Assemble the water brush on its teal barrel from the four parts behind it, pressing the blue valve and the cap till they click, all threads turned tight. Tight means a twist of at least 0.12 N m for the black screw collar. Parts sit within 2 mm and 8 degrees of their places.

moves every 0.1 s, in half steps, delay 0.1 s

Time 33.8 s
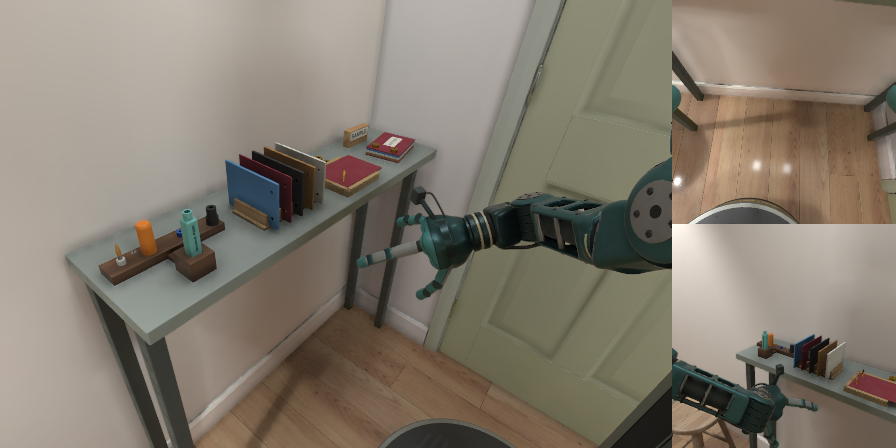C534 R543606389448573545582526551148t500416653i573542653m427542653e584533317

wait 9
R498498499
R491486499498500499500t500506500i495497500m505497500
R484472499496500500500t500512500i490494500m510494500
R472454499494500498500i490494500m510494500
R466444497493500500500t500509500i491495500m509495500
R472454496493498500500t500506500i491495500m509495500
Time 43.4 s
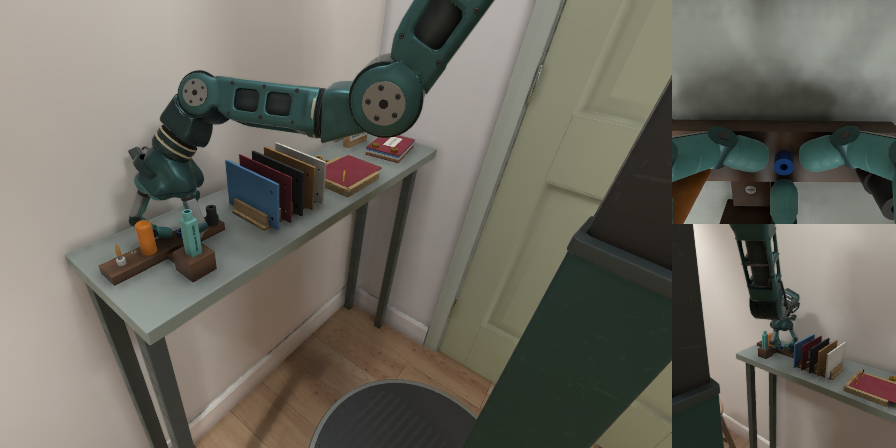C534 R445597386500600500592500539023t500480636i517510636m483510636e524529376

Rm504498500
Rt500504500i496498500m504498500
Rt500504500i496498500m504498500
Ri496498500m504498500
Rt500504500i496498500m504498500
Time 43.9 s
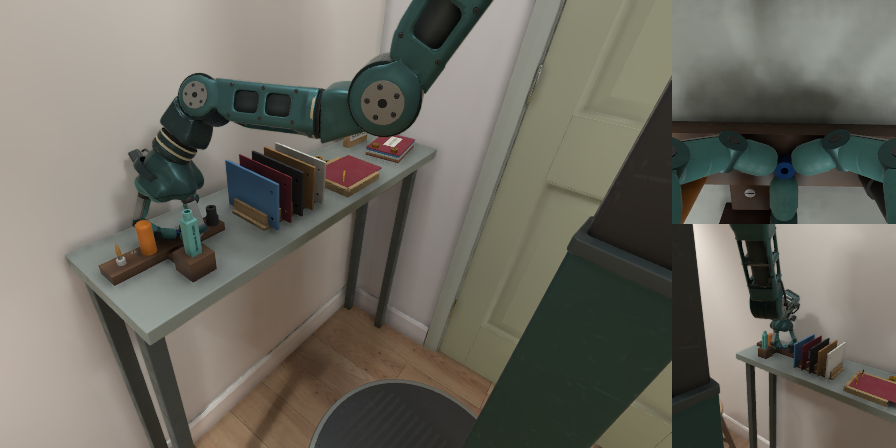C534 R445598385500600500592500540010t500487636i512507636m489507636e524529376

Rt500500499i499499499m501499499
R500494500t500502497i496498496m504498496
R500484500t500504496i493496494m507496494
R500472500t500505496i492496494m508496494
R500462500t500505497
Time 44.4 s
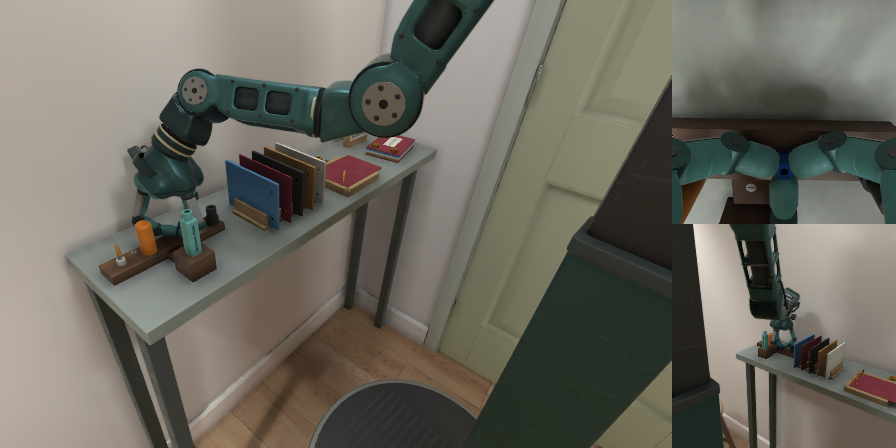C534 R445595385500600500592500540008t500487635i511506635m490506635e524529376

R500438500
R500416500t500504498
R504402493
R512402481m506496496
R529418459
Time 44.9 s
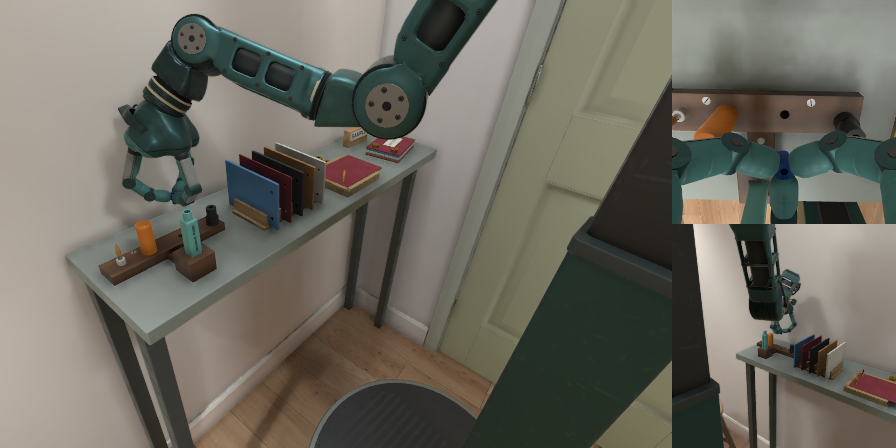C534 R446574384500600500592500540008t500488635i511506635m490506635e525529375

R544444438
R547474433
R540494440
R526508462
R516514479
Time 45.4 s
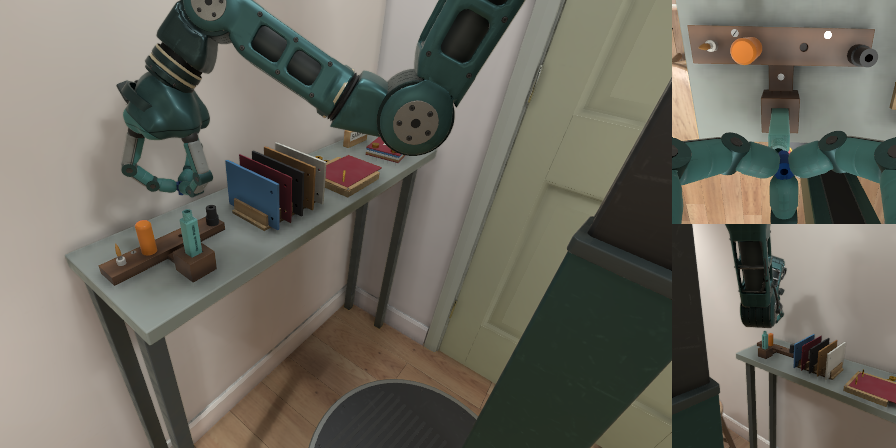C534 R455567370500600500592500540008t500488635i511506635m490506635e533532370

R505512492
R501508498
hold
hold
hold
R500502500501500498500
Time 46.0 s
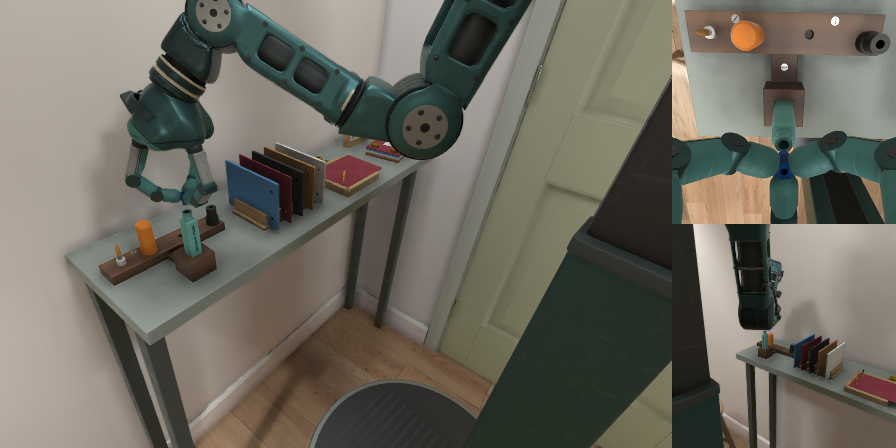C534 R456569369500600500592500540008t500488635i511506635m490506635e534533370

R500506500502500497500
R498510499
R498510499
R500508500
R502506501
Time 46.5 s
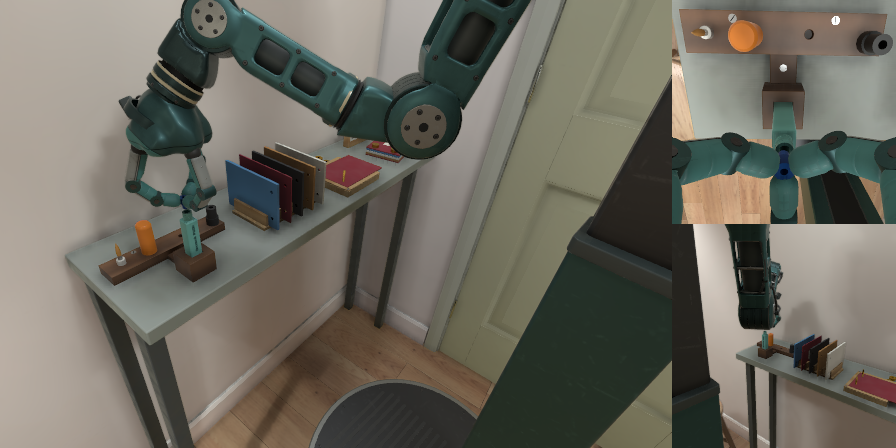C534 R456571369502600501592498540008t500488635i511506635m490506635e534533370

R502506501
hold
R500506500
R498506499
R500506500
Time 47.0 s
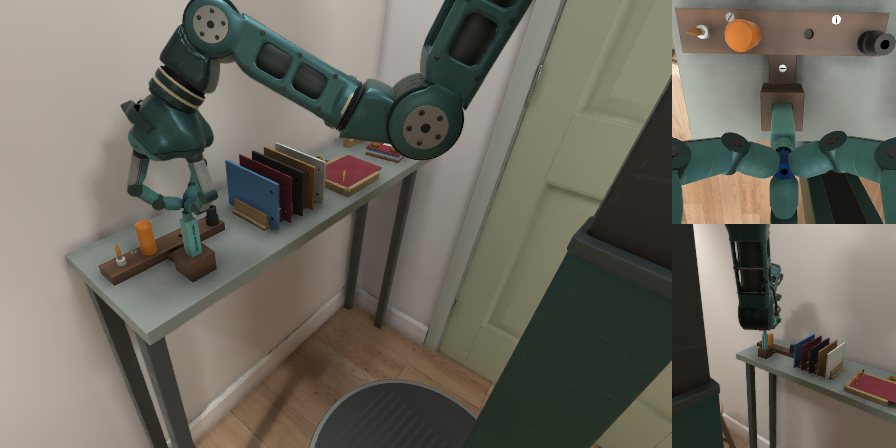C534 R456573369502600501592498540008t500488635i511506635m490506635e535533370

hold
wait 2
R500504500
R500508500
R500510500
R500508500t500503498i495496497m505497497
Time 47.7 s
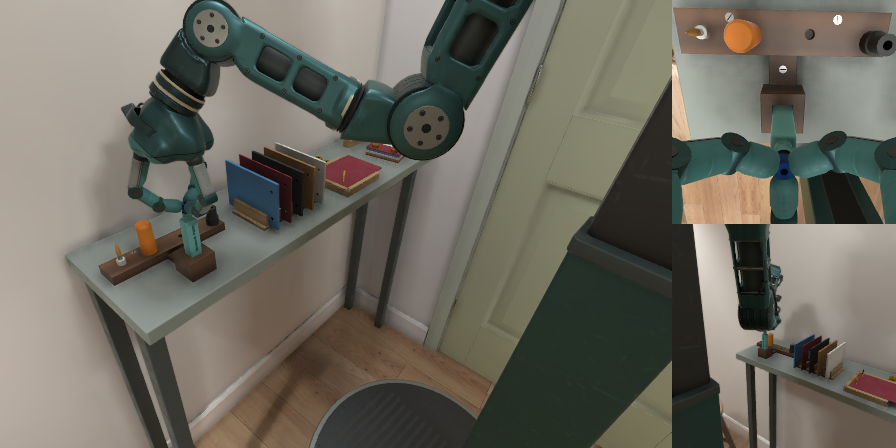C534 R456574369502600501592498540008t500488635i511506635m490506635e535533370

Rt500501499i498499499m502499499
R500502500t500499500i501500500m499500500
Rt500498500i501501500m499501500
R500500500t500498500i502501500m498501500
Rt500497500i502501500m498501500
Rt500497500i503502500m497502500
R500498500m497502500
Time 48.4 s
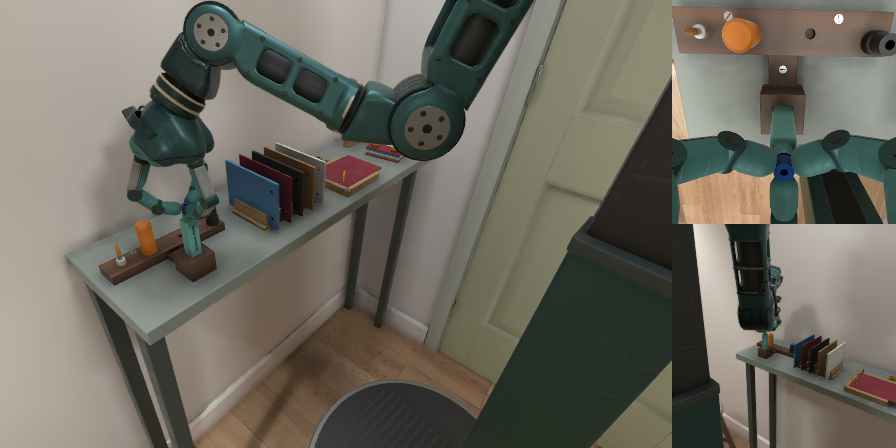C534 R456574369502600501592498540013t500484635i513508635m488507635e535533370

R500488500t500498501i502501501m497502501
R500478500499500502500
R500474500498500503500
R500476500t500503501i498499501m502499501
R500484500t500505501i496498501m504498501
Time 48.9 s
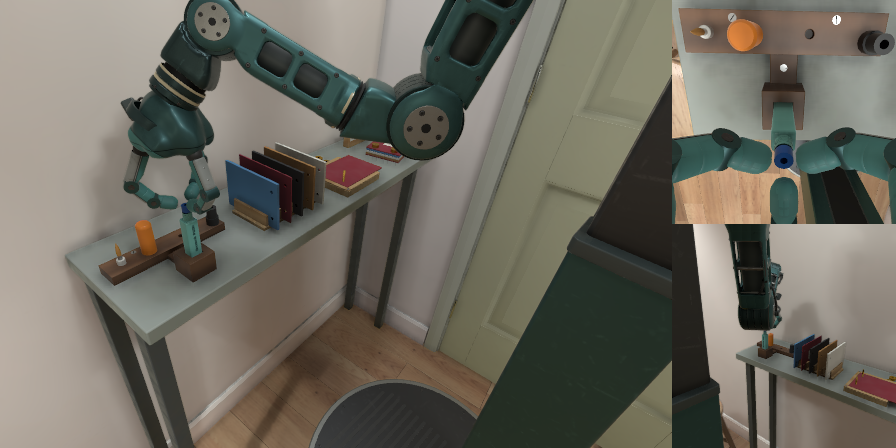C534 R456570369500600500592500540019t500482636i515509636m484509636e535533370

R498490499i496498500m504498500
Rt500505500i495497500m505497500
R500500500500498500500t500504500i495497500m505497500
Rt500505500i495497500
R502504501t500505500i495497500m505497500
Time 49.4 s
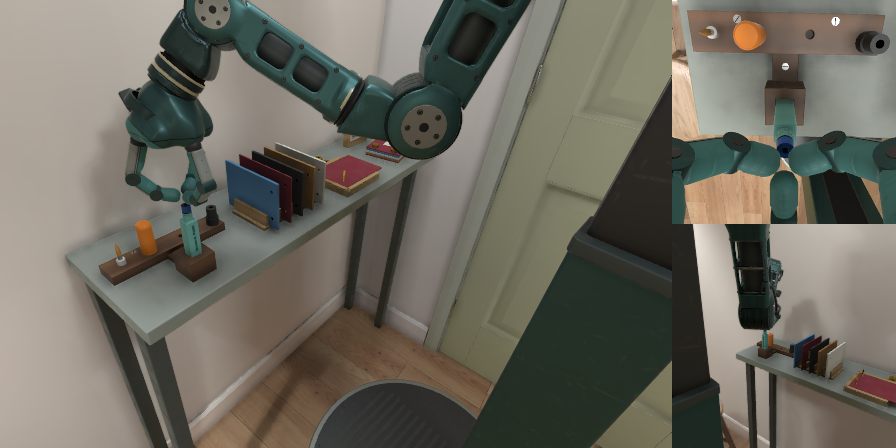C534 R456568368500600500591500540005t500489637i509505637m491505637e534533370

R500508500t500505500i495497500m505497500
R500514500t500502499i497498498m503498498
R500516500t500503498i495497497m504498497
R500518500t500504497i495497496m505497496
R502518501
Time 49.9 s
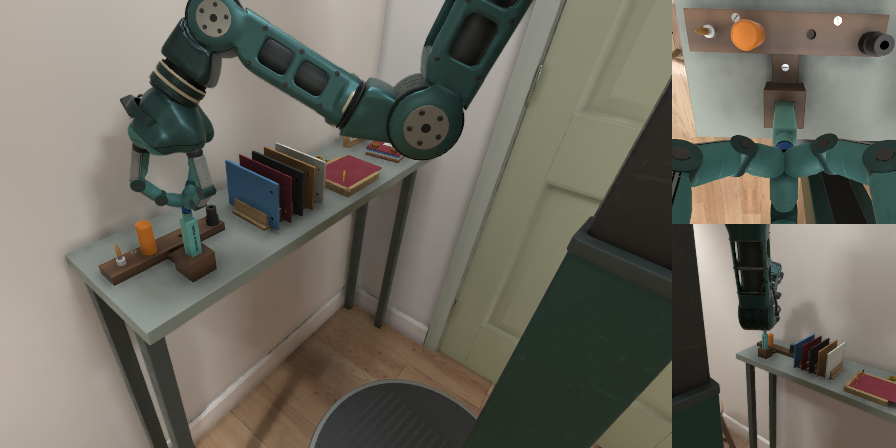C534 R456571368500600500591500540000t500492637i507504638m493504638e535533370

R504522500t500507495i491495493m509495493
R504528500t500514490i483490485m517490485
R504536500t500519484i476486475m524486475
R504538500t500518485m524486476
R506544502
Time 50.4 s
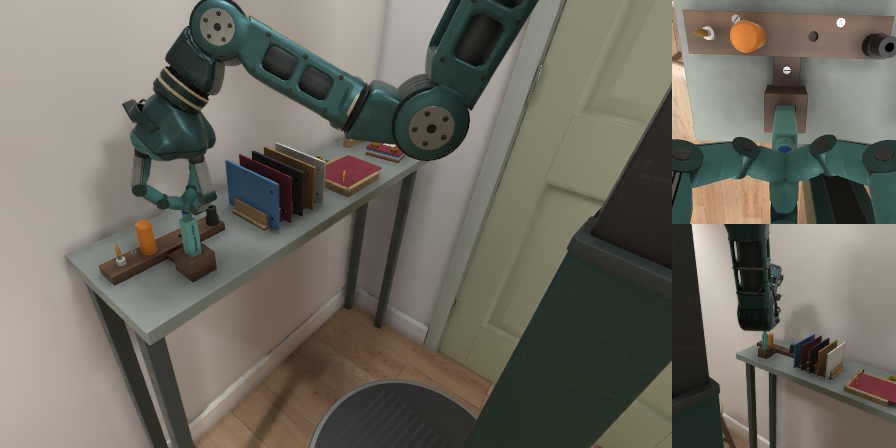C534 R456572368498600500591502540000t500494635i506504635m494504635e536533370

hold
Rm523487478
hold
hold
R504530500
R502518501t500517487i477487479
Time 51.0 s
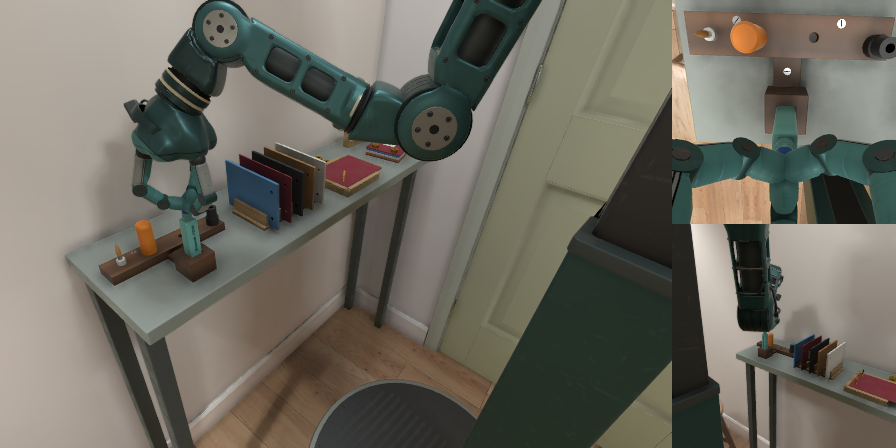C534 R456573368497600500591502540000t500494634i506504635m494504635e536533370

R500504500t500510492i484491486m516491486
R499490502t500497498i499499496m501499496
R493480500t500487501i510506501m490506501
R482474498500498500500t500486501i512507501m489507501
R455478493500496500500
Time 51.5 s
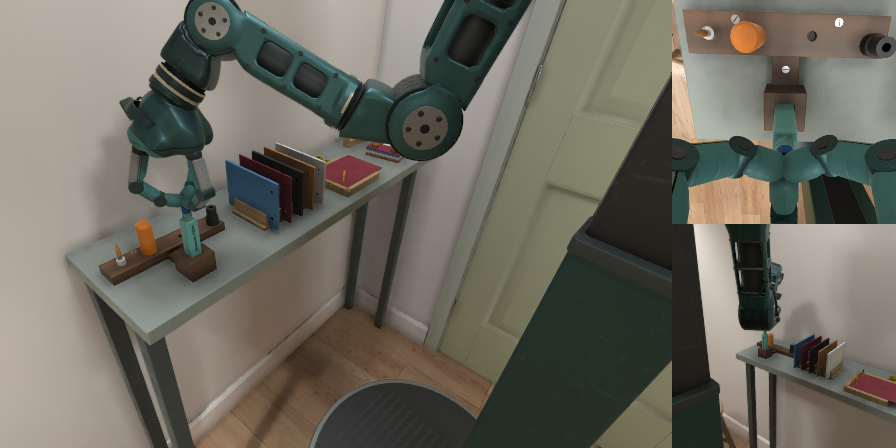C534 R455570369500600500591500540007t500487635i509505634m490506634e533532370

R427488489500494500500
R405500485500492500500i502501501
R401514484500490500500
R418540488499490502500
R442564491499492502500
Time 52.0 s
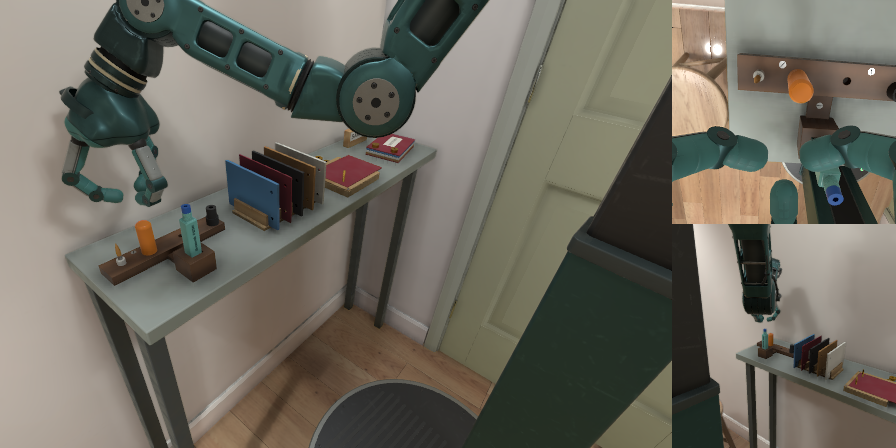C534 R435570366501600500588499547024t500479636i518510636m483510636e513524370

R472574496499494502500
R489568498
R499552502
R500534500
hold
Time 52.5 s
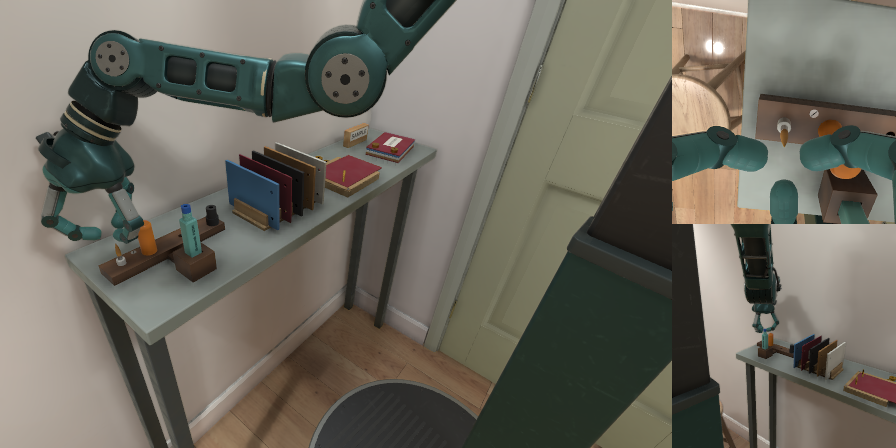C534 R429585365501600499587500550024t500479636i518510637m483510636e509521370

hold
R502500501
hold
hold
hold
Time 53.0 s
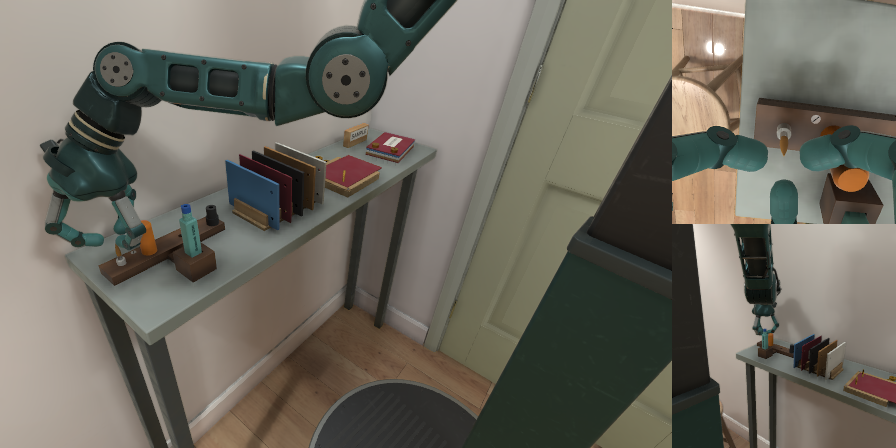C534 R429587365500600499587500550024t500479636i518510637m483510636e510522370

R498512499
R498526499
R500538500
R502542501
R502536501
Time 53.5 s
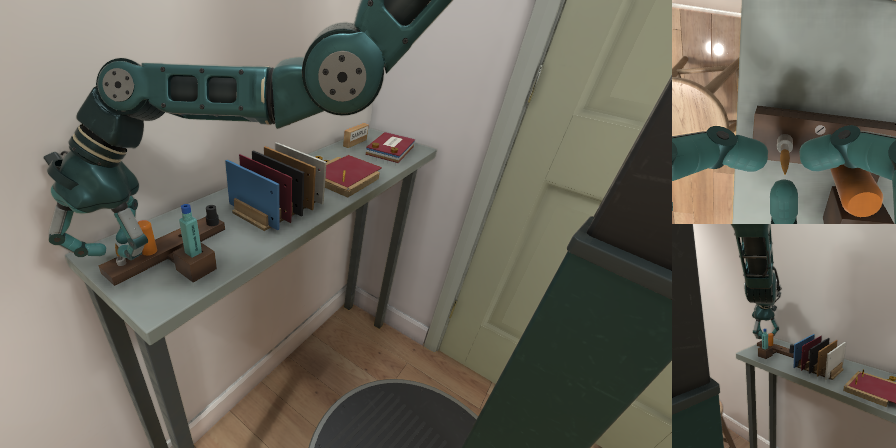C534 R429593365500600499587500550024t500479636i518510637m483510636e508521370

R500524500
R500516500
R500512500t500503500i498499500m502499500
R500508500500498500500t500505500i496497500m504498500
Rt500505500
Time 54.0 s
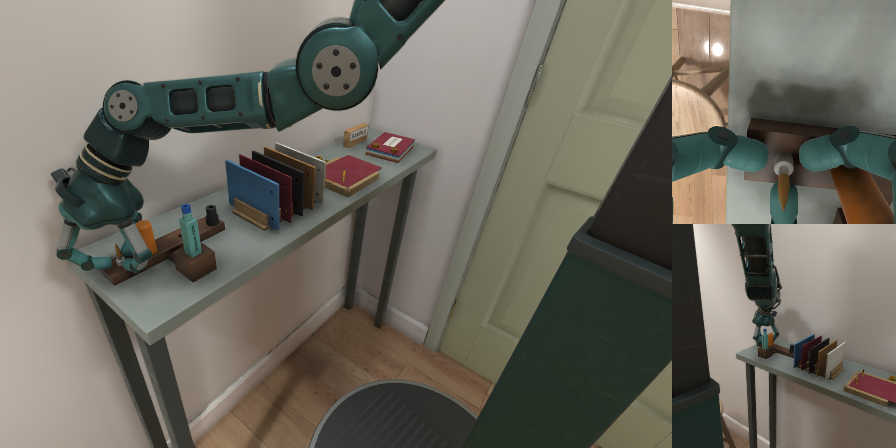C534 R429598365500600500587500550020t500482636i516509636m484509636e507519371

Rt500504500i496497500m504498500
Rt500504500i496498500m504498500
Ri496498500m504498500
Rt500504500i496498500m504498500
R501500498t500499500i499500500m501500500
R501492498t500501498i497498497m503498497
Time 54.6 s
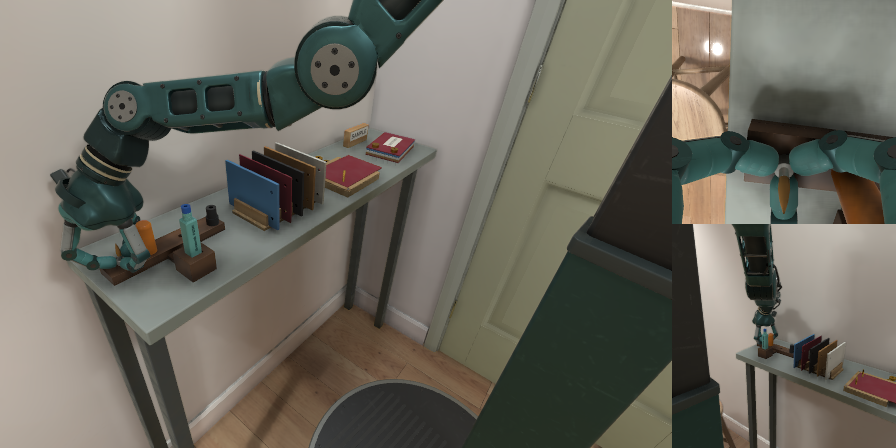C534 R429598365500600500586500550009t500487637i511506637m489507637e507519371

R500480500t500504496i494496494m507496494
R499462502t500506496i492495493m508495493
R500444500i493496495m507496495
R500420500
R504400500
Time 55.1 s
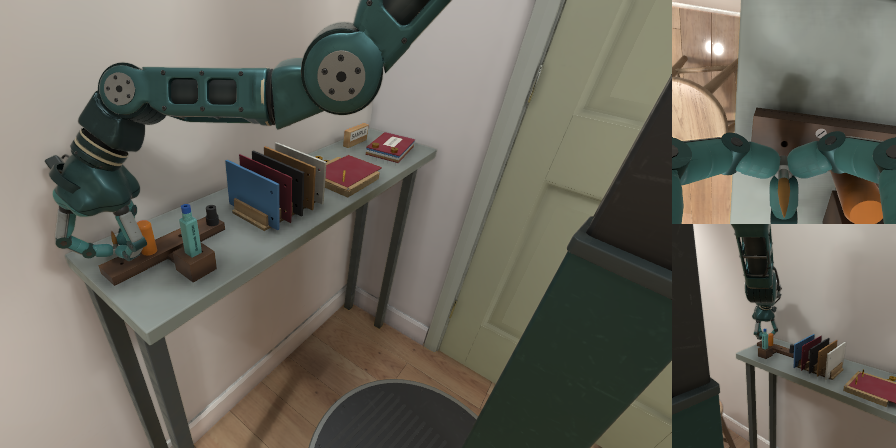C534 R429589365500600499586500550007t500488635i510506635m490506635e510522370

R521394504
R543402506
R575432512
R596462516
R599488516
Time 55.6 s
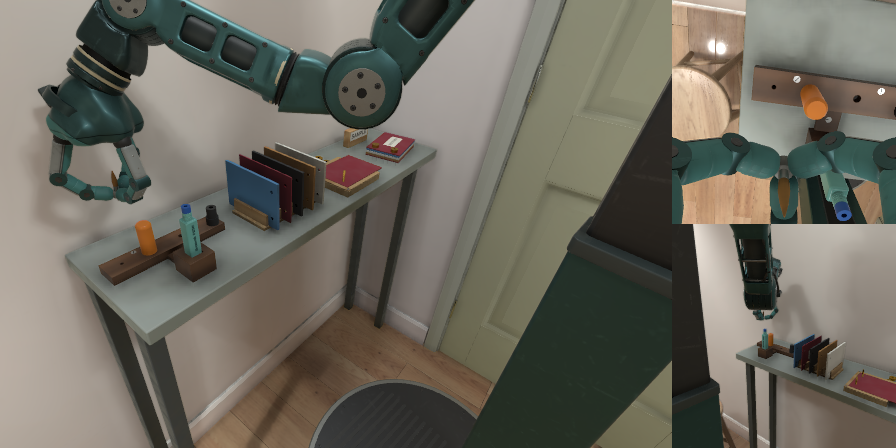C534 R440566367500600500586501550007t500488635i510506635m490506635e521528371

R585500512
R557510508
R532514506
R512512503
R503508499
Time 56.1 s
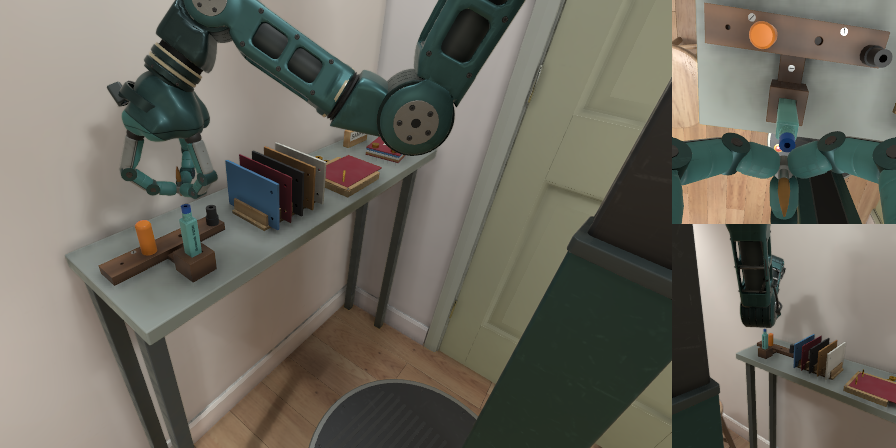C534 R456567369500600499586500550007t500488635i510506635m490506635e533532371

hold
R500502500
hold
hold
R499504502500500496500
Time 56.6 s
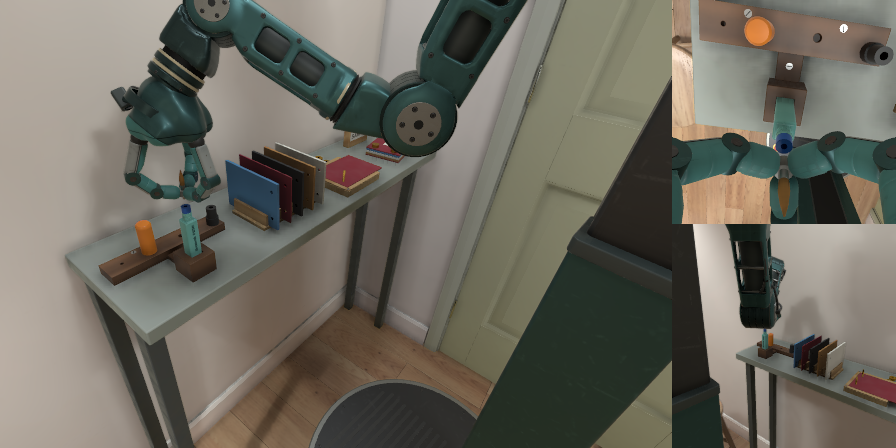C534 R456568369500600499586500550007t500488635i510506635m490506635e533532371

R499508502500500493500
R497510501
R498510499
R500508500
R502506501
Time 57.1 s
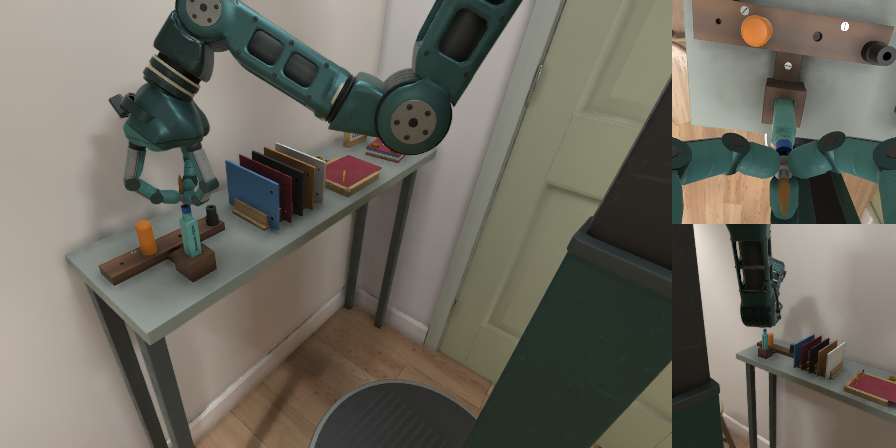C534 R456570369504600499586497550007t500488635i510506635m490506635e531532371

R502504501
R500504500
R500506500
R500506500
R500504500
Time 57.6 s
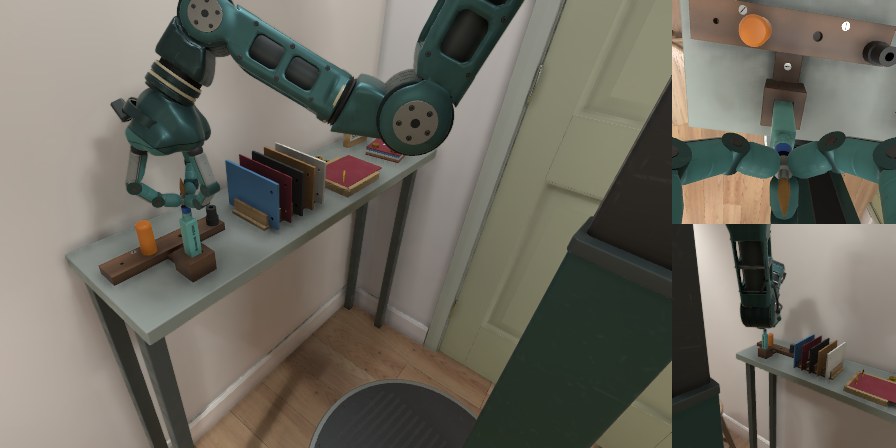C534 R456571369504600499586497550007t500488635i510506635m490506635e532532371

hold
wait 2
R500504500
R500508500t500503498i495496496m505496496
Rt500501499i498499499m502499499
Rt500499500i501500500m499500500
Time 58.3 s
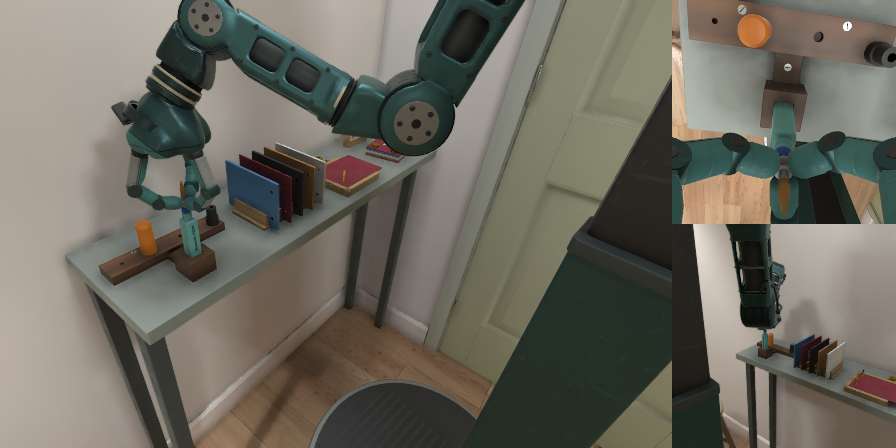C534 R456572369503600499586497550007t500488635i510506635m490506635e532532371

Rt500499500i501501500m499501500
Rt500498500i502501500m498501500
Rt500497500i502501500m498501500
Rt500494500i505503500m495503500
Rt500495501
Ri504502501m496502501
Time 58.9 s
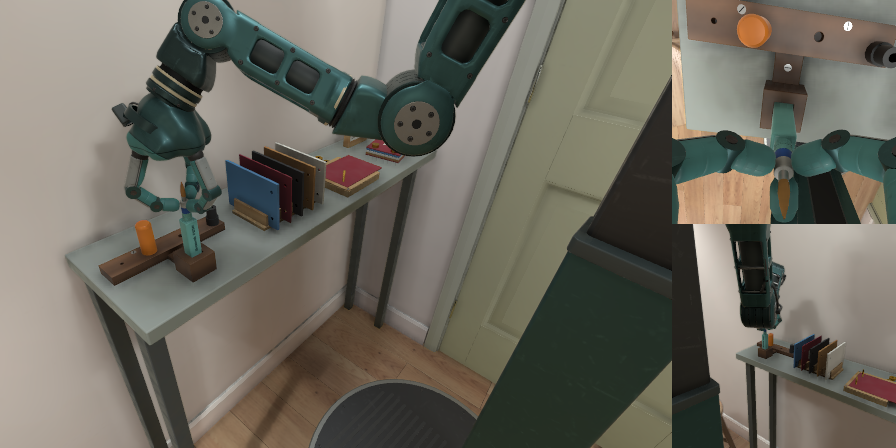C534 R456572369504600499586497550017t500482635i514508635m486508636e532532371

hold
Rt500499501
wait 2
R500496500
R500482500e498482499
R500464500e498464499
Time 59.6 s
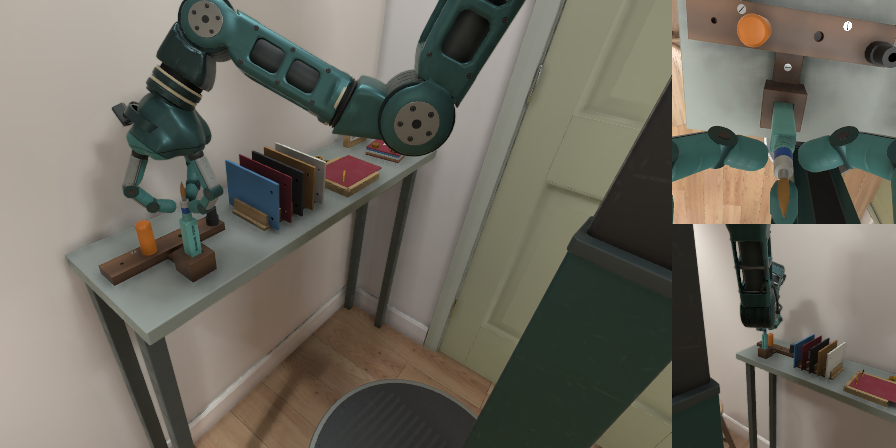C534 R456571369504600499586497550023t500480637i517510636m483510636e532531371

R500454500e500454500
R500460500e500456500
R500470500e500466500
hold
hold
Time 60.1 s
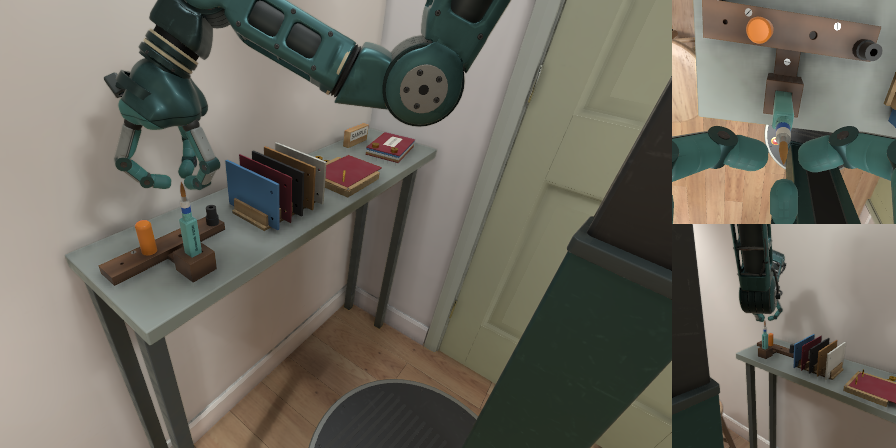C534 R456562369503600499586497550023t500480637i517510636m483510636e532522371

hold
hold
R500486507501500503500
R502474520501500506500t500498500i503501500m497501500
R499474557501500506500
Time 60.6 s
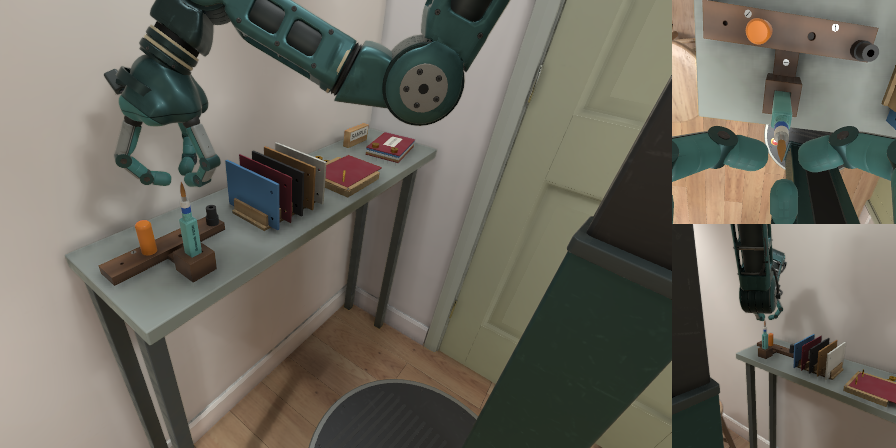C534 R456560370502600500586499550024t500479637i517510636m483510636e532522371

R497484590t500498500
R496504611
R495528608
R497566579
R498594544502502501500
